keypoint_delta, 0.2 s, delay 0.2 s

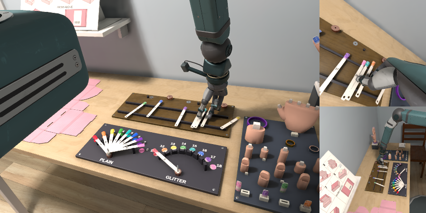R 128 443 573, -25 90 -36, 55 43 72, 0, tips 49 34 121, 20 48 120, 5 40 63. Base. Camera 1273, -5 56 83, 100 9 0

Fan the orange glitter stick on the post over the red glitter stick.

R510506494486484482484488481t500500500i501497500m500500500 B500500500
